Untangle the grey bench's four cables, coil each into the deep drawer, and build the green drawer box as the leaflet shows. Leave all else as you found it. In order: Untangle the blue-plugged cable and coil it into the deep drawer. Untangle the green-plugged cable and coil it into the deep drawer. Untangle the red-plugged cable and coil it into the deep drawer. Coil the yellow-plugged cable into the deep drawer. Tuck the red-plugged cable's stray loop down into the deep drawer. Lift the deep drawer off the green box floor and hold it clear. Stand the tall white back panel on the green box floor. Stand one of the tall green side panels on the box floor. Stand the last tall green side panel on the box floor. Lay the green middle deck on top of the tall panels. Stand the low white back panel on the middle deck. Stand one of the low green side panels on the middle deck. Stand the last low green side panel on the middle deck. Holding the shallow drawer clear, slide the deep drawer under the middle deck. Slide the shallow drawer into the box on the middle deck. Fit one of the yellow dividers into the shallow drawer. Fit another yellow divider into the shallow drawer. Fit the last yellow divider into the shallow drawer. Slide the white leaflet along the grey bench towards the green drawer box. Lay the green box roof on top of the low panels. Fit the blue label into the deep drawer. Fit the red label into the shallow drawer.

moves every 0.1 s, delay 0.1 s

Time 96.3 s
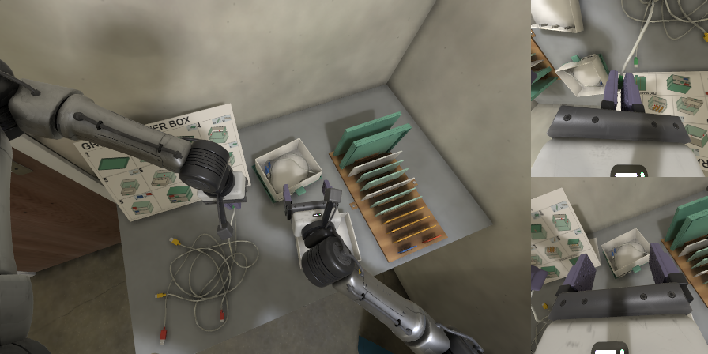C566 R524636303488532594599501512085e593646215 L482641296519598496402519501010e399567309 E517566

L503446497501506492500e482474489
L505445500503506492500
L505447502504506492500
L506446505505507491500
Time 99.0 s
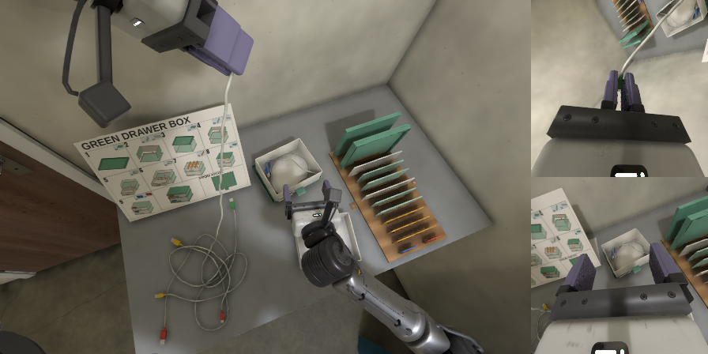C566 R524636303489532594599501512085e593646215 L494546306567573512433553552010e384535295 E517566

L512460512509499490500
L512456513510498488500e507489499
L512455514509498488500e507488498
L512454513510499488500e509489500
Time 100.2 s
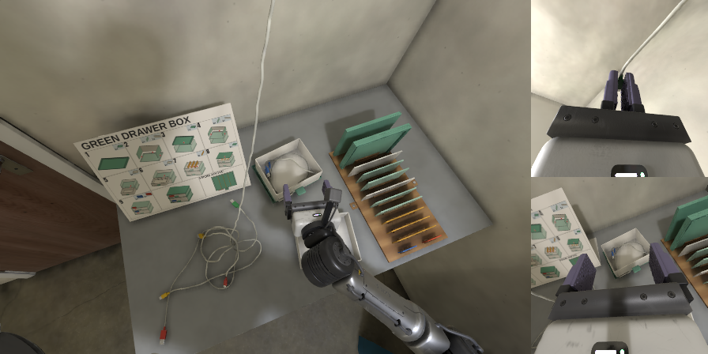C566 R524635303489532594599501512085e593646215 L509490322590522537457555572010e398521295 E517566

L506477506505499494500e509495501
L502488503e504498500
Le500500500
L500500500500500499500
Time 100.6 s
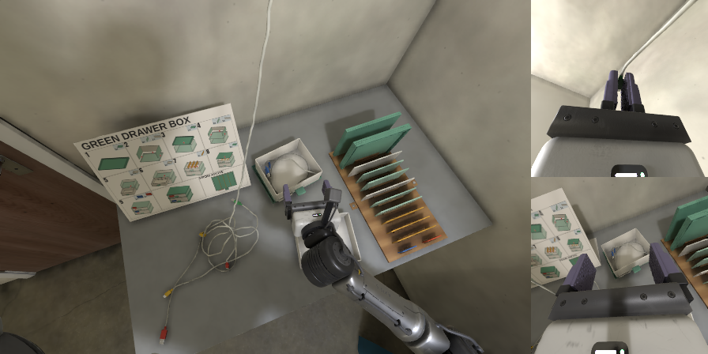C566 R524636303489532594599501512085e593646215 L511479325591511540460553575010e402519296 E517566

hold
hold
hold
hold
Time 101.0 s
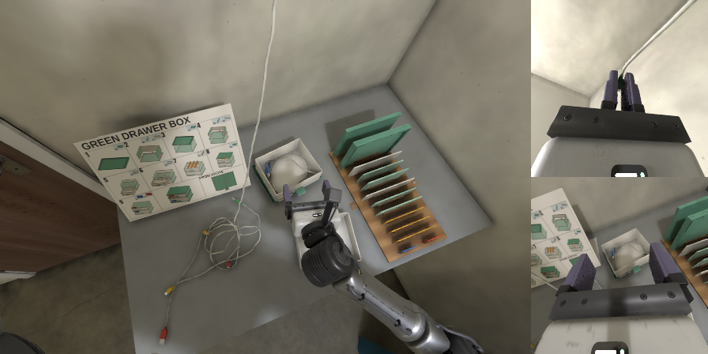C566 R524636303489532594599501512085e593646215 L511479325591511540461553575010e401519296 E517566

hold
hold
hold
hold
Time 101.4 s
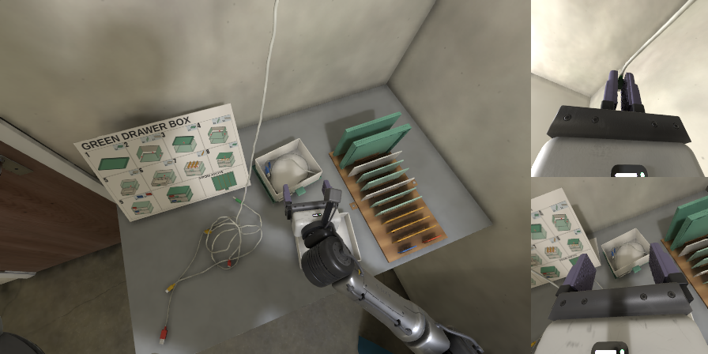C566 R524636303489532594599501512085e593646215 L511479325591511540461553575010e401519296 E517566

hold
hold
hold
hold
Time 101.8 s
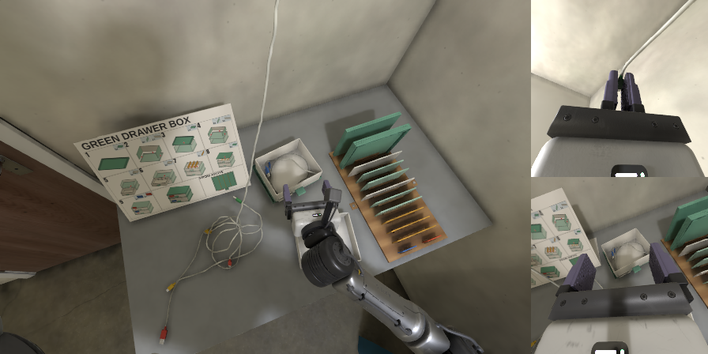C566 R524636303489532594599501512085e593646215 L511479325591511540461553575010e401519296 E517566

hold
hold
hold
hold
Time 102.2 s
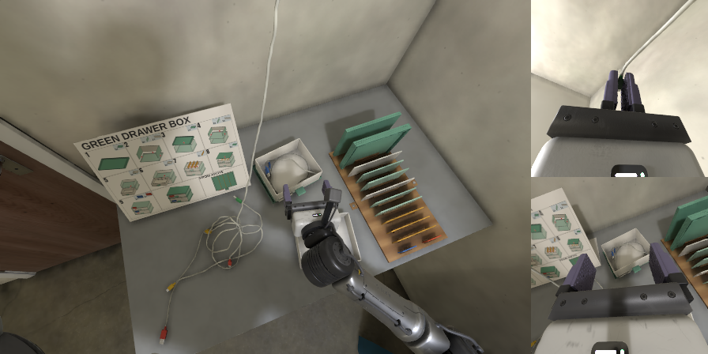C566 R524636303489532594599501512085e593646215 L511479325591511540461553575010e401519296 E517566

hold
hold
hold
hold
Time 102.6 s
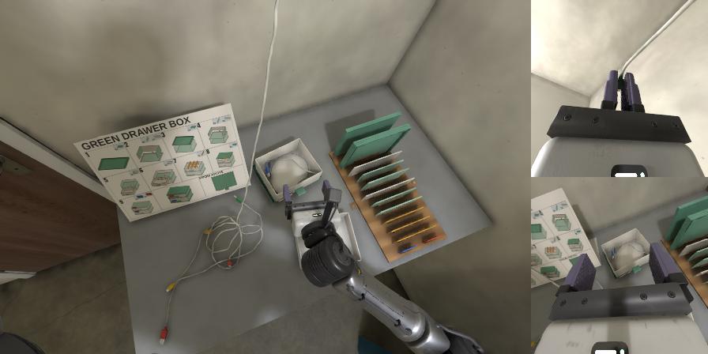C566 R524636303489532594599501512085e593646215 L511479325591511540461553575010e401519296 E517566

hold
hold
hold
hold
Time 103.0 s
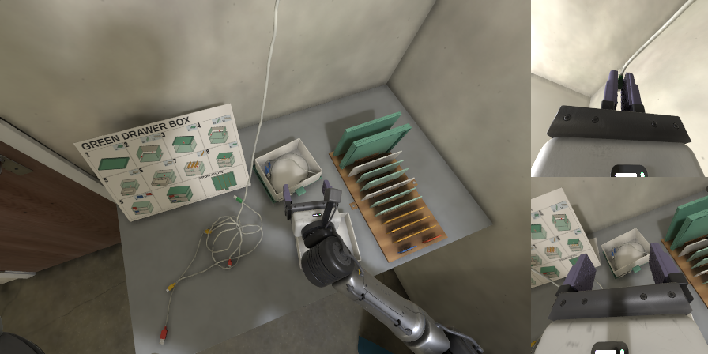C566 R524636303489532594599501512085e593646215 L511479325591511540461553575010e401519296 E517566

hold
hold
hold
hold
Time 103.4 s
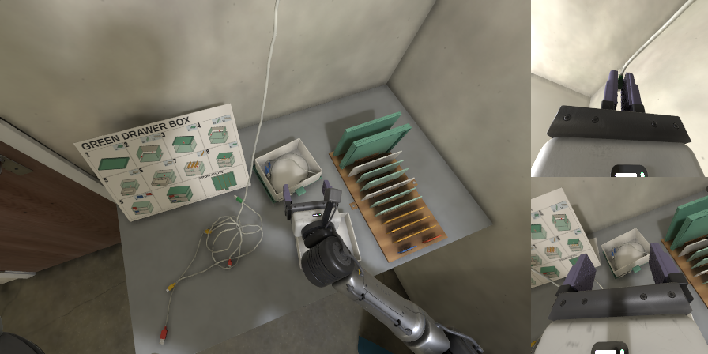C566 R524636303489532594599501512085e593646215 L511479325591511540461553575010e401519296 E517566

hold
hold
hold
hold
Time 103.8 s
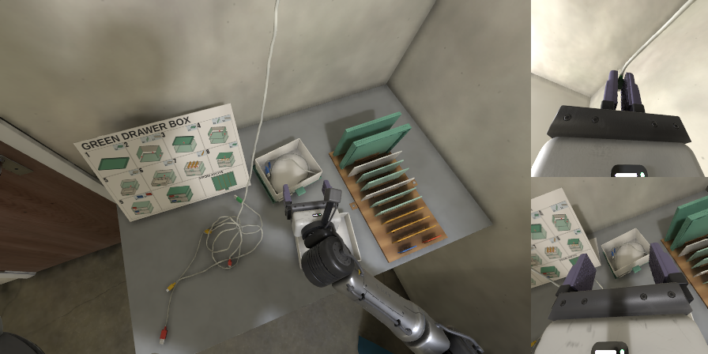C566 R524636303489532594599501512085e593646215 L511479325591511540461553575010e401519296 E517566

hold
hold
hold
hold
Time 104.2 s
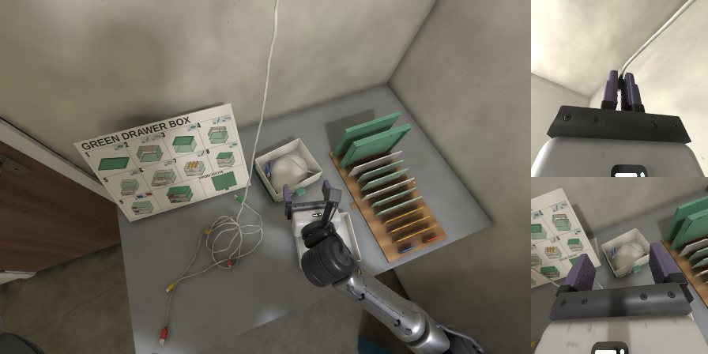C566 R524636303489532594599501512085e593646215 L511479325591511540461553575010e401519296 E517566

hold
R496503498501497500490
R492506496501492501500
R488509494502488502500
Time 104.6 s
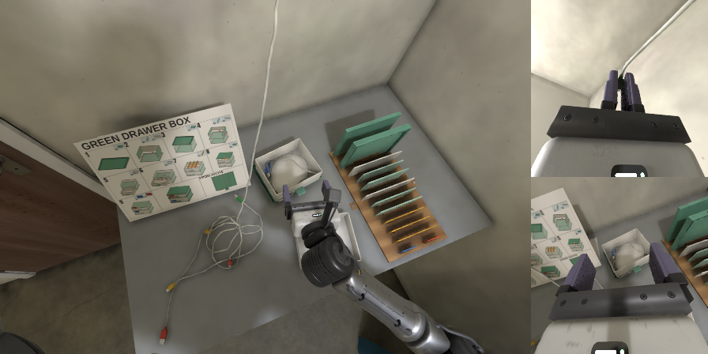C566 R523636303487531594599501514085e593646214 L511479325591511540461553575010e401519296 E517566

R486510493503485502500
R485511492502484502500
R486510492502485502500
R488509493502487502500
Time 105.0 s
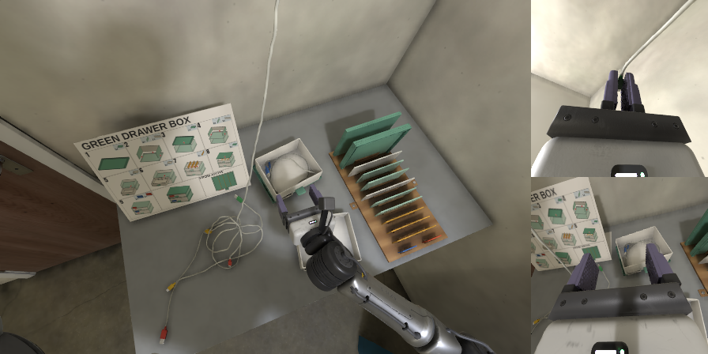C566 R518640300467528590594502534075e599643212 L511479325591511540461553575010e401519296 E517566

R489508494502488502500
R488509494503487502500
R486510492503486502500
R486511491503485502500
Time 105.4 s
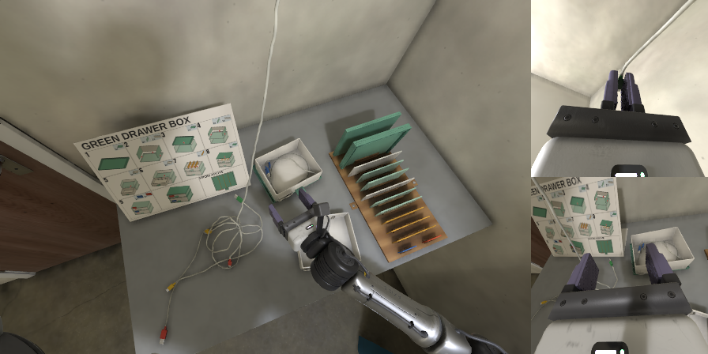C566 R512644297449523583586504552075e602641212 L511479325591511540461553575010e401519296 E517566

R487510492503486502500
R489508493503488502500
R489508493503489502500
R488509493503487502500
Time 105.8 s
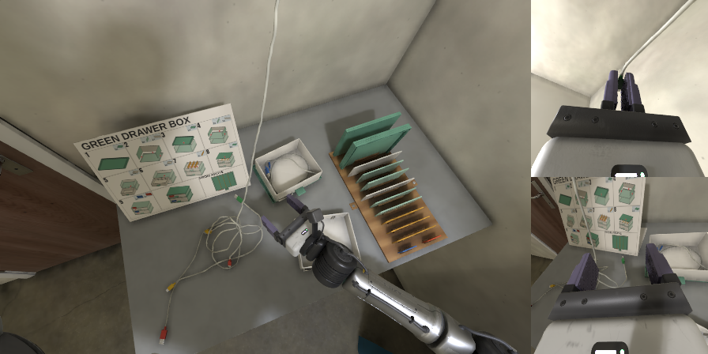C566 R506649293433518572573503568075e605638213 L511479325591511540461553575010e401519296 E517566

R486510491503485503500
R487510491504485503500
R487510490504486503500
R490508493503488502500
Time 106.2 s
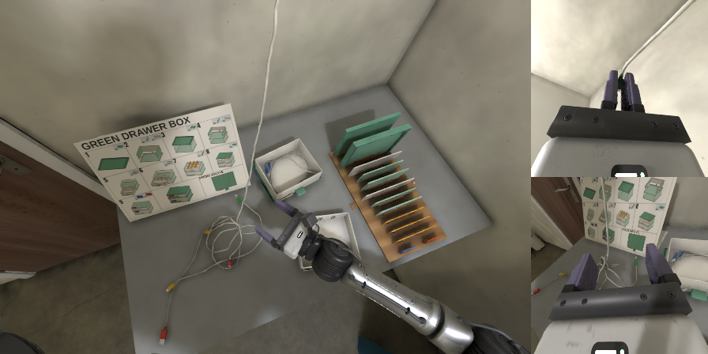C566 R501653290418511557557502582075e605637217 L511479325591511540461553575010e401519296 E517566

R493506495502492502500
R497503498501496501500
hold
R500500500
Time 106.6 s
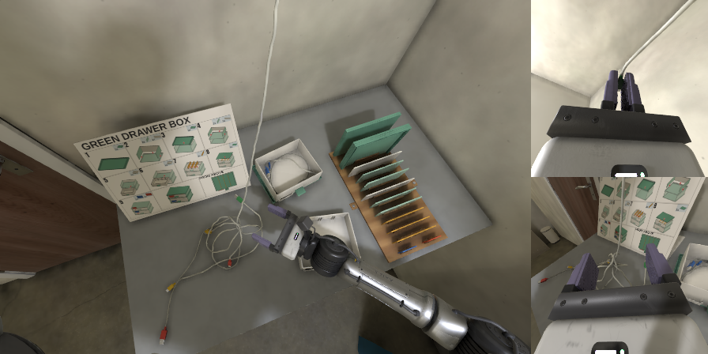C566 R497656287412507546546500589075e604636220 L511479325591511540461553575010e401519296 E517566

hold
hold
R491501503501500501500
R481501505501500502500
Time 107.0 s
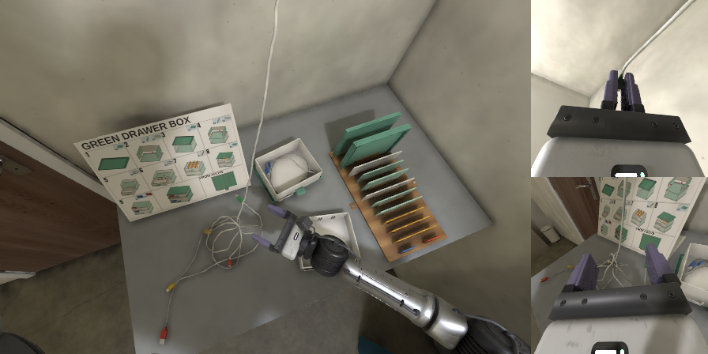C566 R497656287412507546546500589075e604636220 L511479325591511540461553575010e401519296 E517566

R471502508501500503500
R468503510501500503475
R469501512501500502500
R474500512
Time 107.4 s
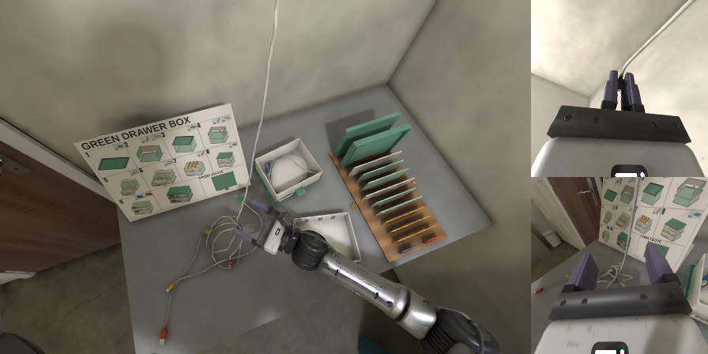C566 R484657291411502546546501589075e594642224 L511479325591511540461553575010e401519296 E517566

R481500511
R485501508
R492501504
R497500501
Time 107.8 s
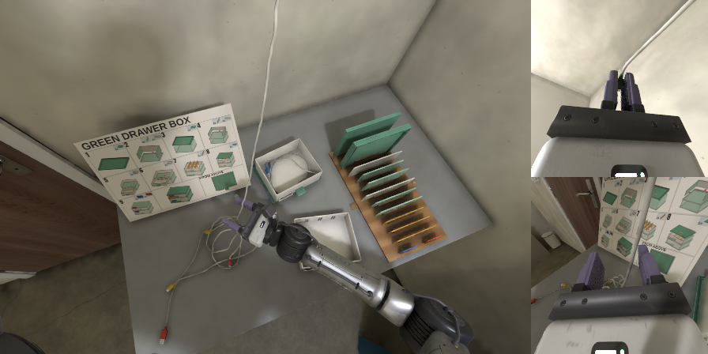C566 R476657295411502546546501589050e585644229 L511479325591511540461553575010e401519296 E517566

hold
R500500500500500500460
R500500500500500500460
R501500500500500500460
hold
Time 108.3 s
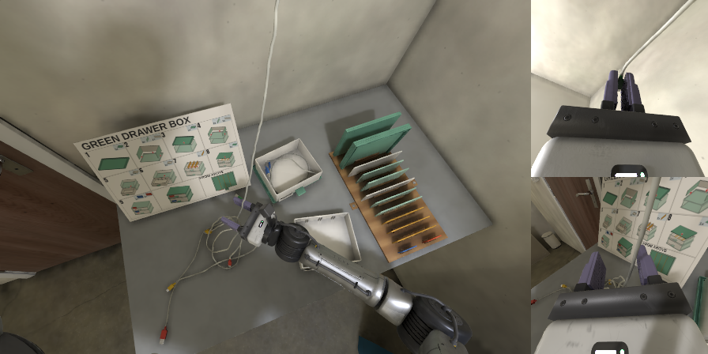C566 R476657295411502546546500589050e585644229 L511479325591511540461553575010e401519296 E517566

R500500500500500500466
hold
hold
hold
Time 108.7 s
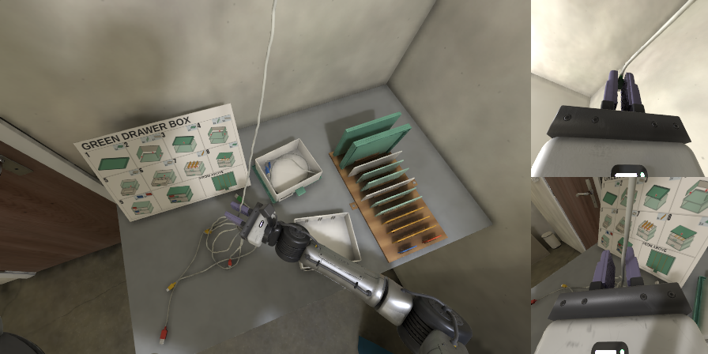C566 R476657295411502546546500589015e585644229 L511479325591511540461553575010e401519296 E517566

hold
hold
hold
hold
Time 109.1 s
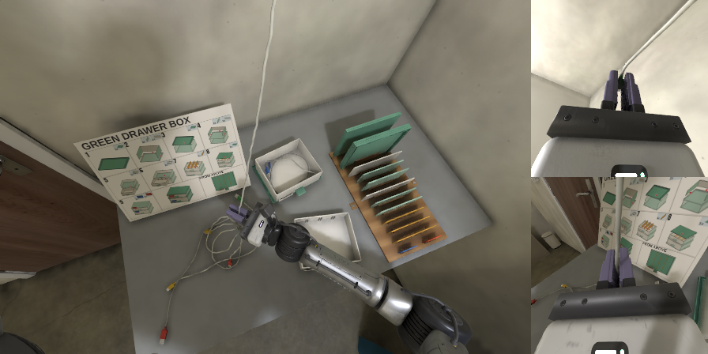C566 R476657295411502546546500589006e585644229 L511479325591511540461553575010e401519296 E517566

hold
hold
hold
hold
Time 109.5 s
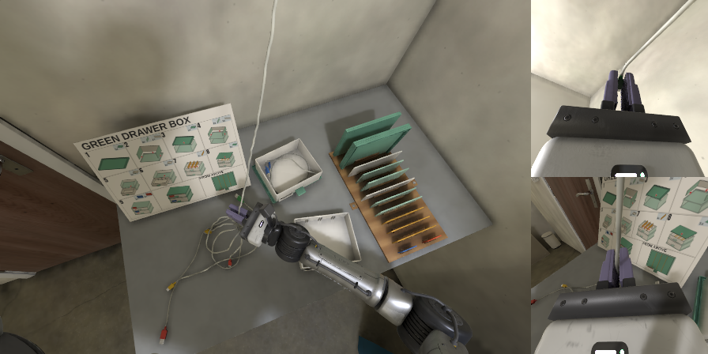C566 R476657295411502546546501589006e585644229 L511479325591511540461553575010e401519296 E517566

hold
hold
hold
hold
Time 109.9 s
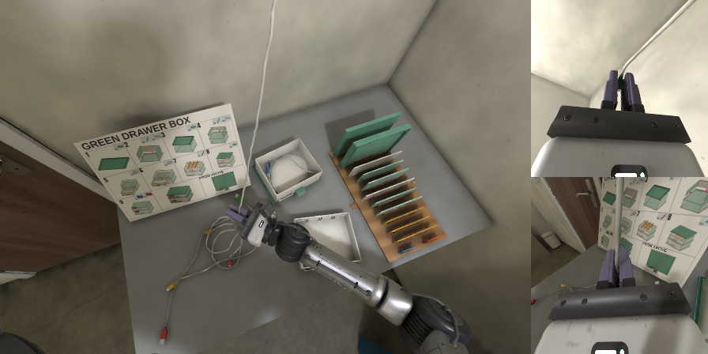C566 R476657295411502546546501589006e585644229 L511479325591511540461553575010e401519296 E517566

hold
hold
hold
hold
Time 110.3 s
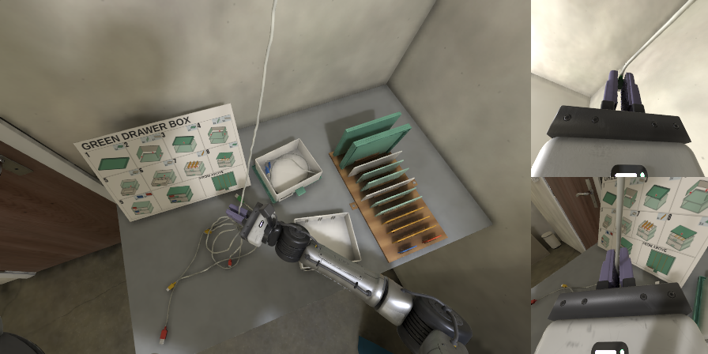C566 R476657295411502546546500589006e585644229 L511479325591511540461553575010e401519296 E517566

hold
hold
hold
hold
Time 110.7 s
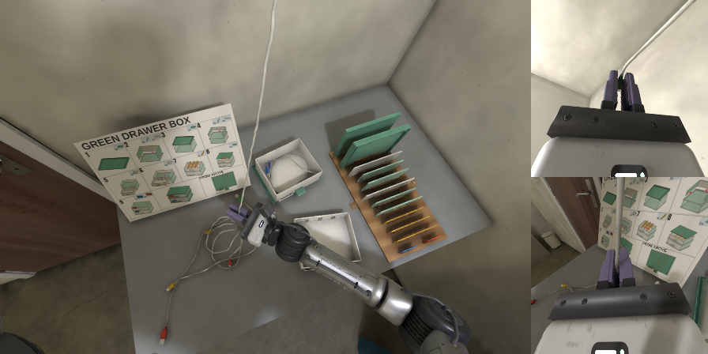C566 R476657295411502546546500589006e585644229 L511479325591511540461553575010e401519296 E517566

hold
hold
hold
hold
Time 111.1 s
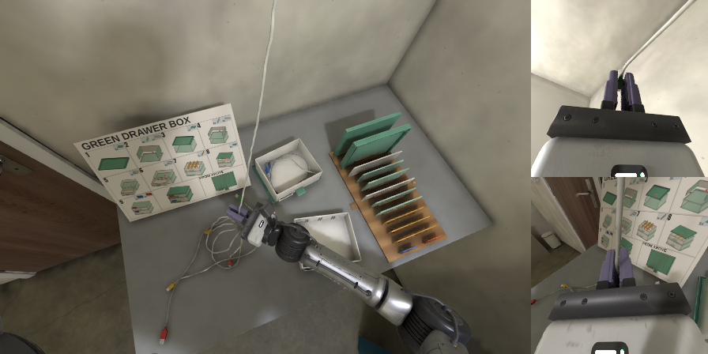C566 R476657295411502546546501589006e585644229 L511479325591511540461553575010e401519296 E517566

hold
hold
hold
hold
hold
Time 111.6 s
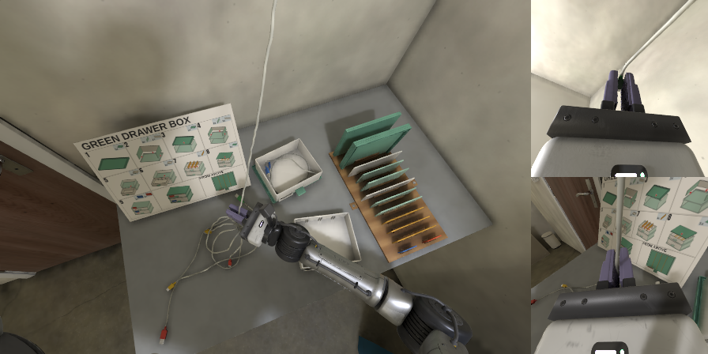C566 R476657295411502546546500589006e585644229 L511479325591511540461553575010e401519296 E517566

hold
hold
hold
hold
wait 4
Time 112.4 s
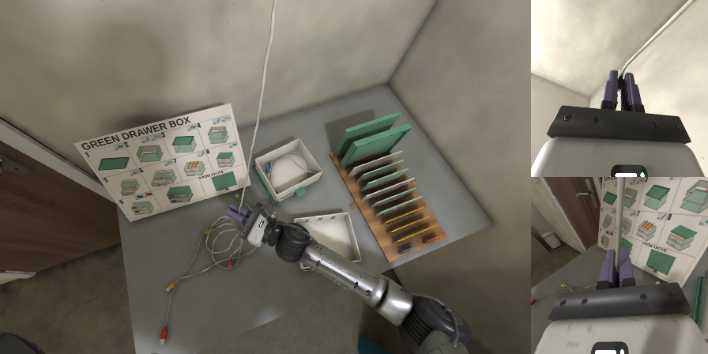C566 R476657295411502546546500589006e585644229 L511479325591511540461553575010e401519296 E517566

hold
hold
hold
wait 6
R500505500 L502493502502500499500
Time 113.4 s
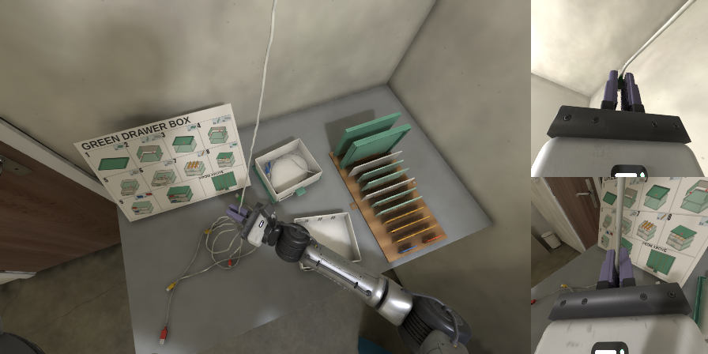C566 R476657295411502546546500589006e585644229 L511479325591511540461553575010e401519296 E517566

R500510500 L503486505503500499500
R500513500 L504483506504500498500
R500513500 L504482506504500498500
R500512500 L505482506504499498500
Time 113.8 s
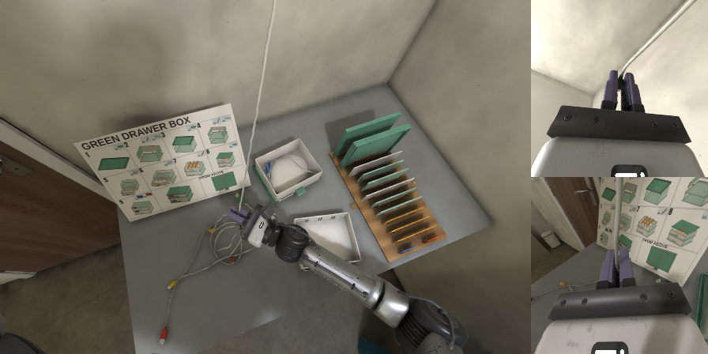C566 R476661295411502546546500589006e583646228 L512474327591507540462550578010e404518296 E517566

R500511500 L505481506505499497500e509492498
R500511500 L504481506505500497500
R499509499 L504481505504500498500
R500505500 L504484505503499498500
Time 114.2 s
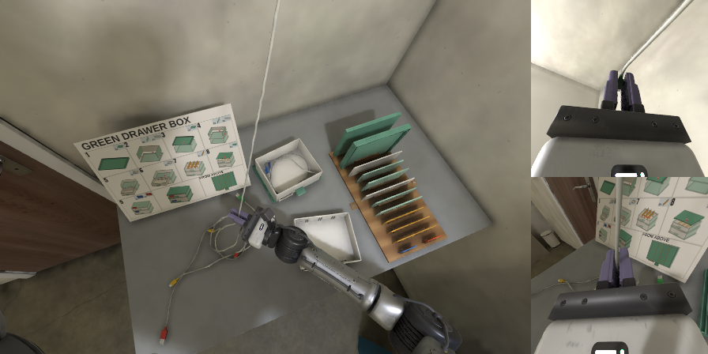C566 R476666295411502546546501589006e581648226 L514466330591502541463546581010e409515296 E517566

L503487504503499498500
L501493502
hold
hold
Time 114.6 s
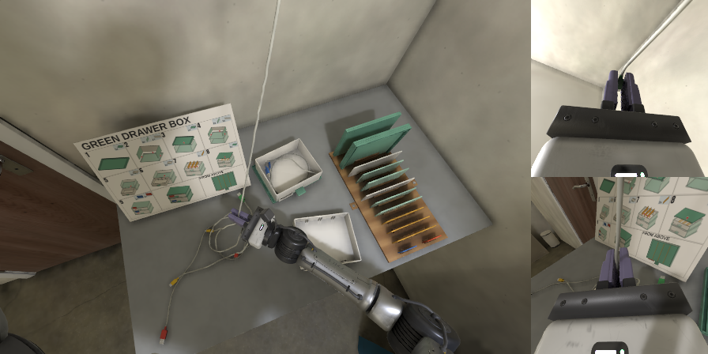C566 R476667295411502546546500589006e580648225 L515461331591499542463544582010e412514296 E517566

hold
hold
R500504500 L501490503502500498500
R500507500 L503481505505499497500
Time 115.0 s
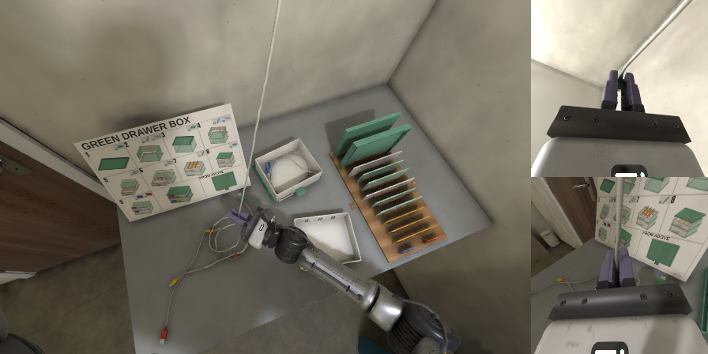C566 R476667295411502546546500589006e580648225 L515461331591498542463544582010e412514296 E517566

R500508500 L504476506506498496500
R500508500 L503474506506498495500
R500508500 L504474507506498495500e513491496
R500507500e498501500 L504474507506498495500
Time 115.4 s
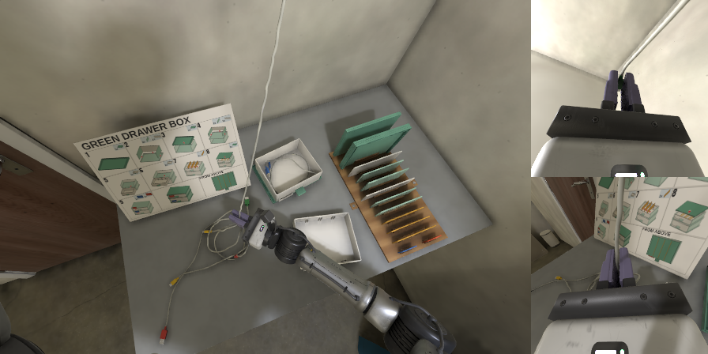C566 R476670295411502546546501589006e579649224 L517450334590489543464539585010e418512296 E517566

Re500500501 L503474507506497494500
L503475507506497495500
L503477506506498495500
L503481504505499496500
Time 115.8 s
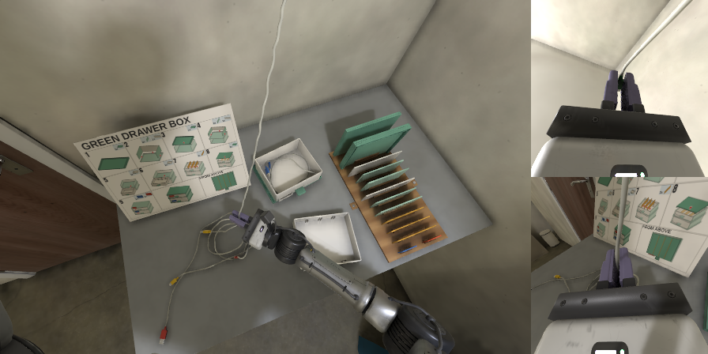C566 R476672295411502546546501589006e578649224 L518439337587479545464534587010e425508295 E517566

L502489502
hold
hold
hold
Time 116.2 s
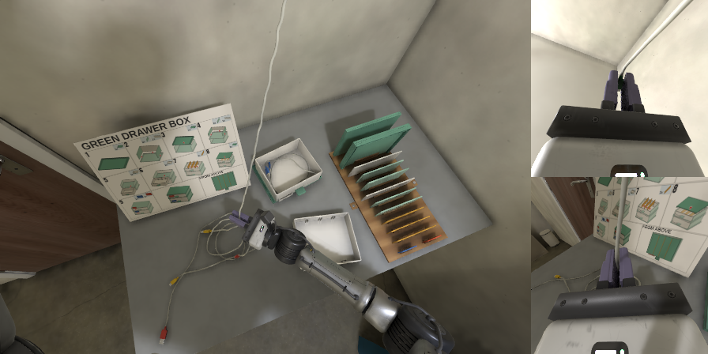C566 R476672295411502546546501589006e578649224 L519435338586475544464532588010e429507294 E517566

hold
hold
hold
hold
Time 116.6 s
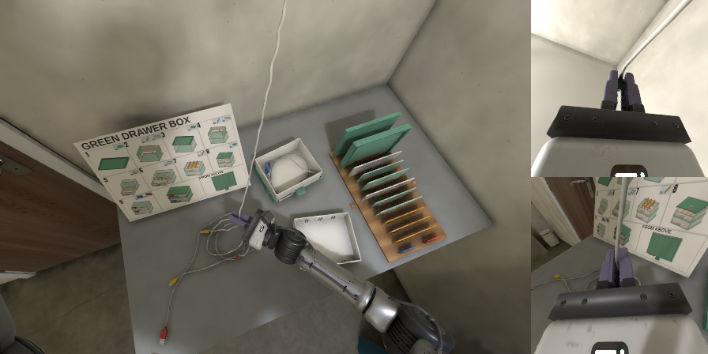C566 R476671295411502546546500589006e578649224 L519435338586475545464532588010e429507294 E517566

hold
hold
R500501500500500500514
hold
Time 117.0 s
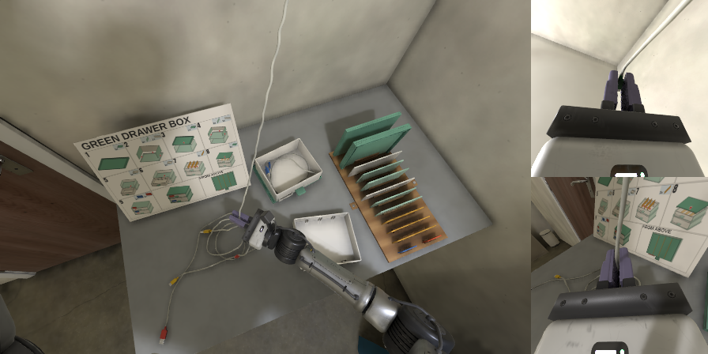C566 R476672295411502546546500589006e578649224 L519435338586475545464532588010e429507294 E517566

hold
hold
hold
hold
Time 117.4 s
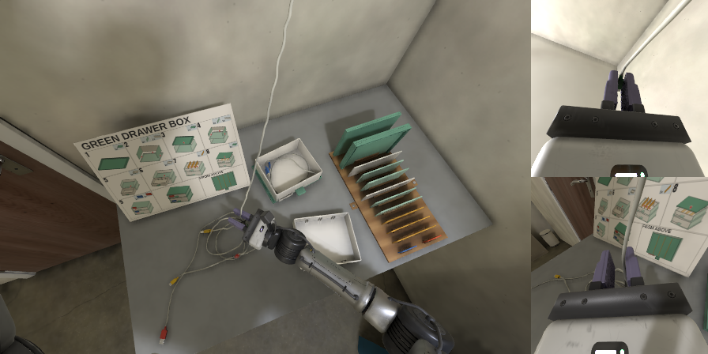C566 R476672295411502546546500589020e578649224 L519435338586475545464532588010e429507294 E517566

hold
hold
L499494501501498498500
L499489501503497496500
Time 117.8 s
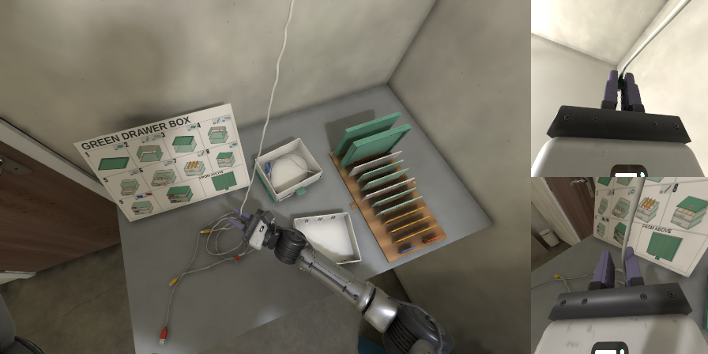C566 R476672295411502546546501589020e578649224 L519435338586475545464532588010e429507294 E517566

L499485501504497494500
L499484502504497493500
L498483502504496493500
L498483502504496494500
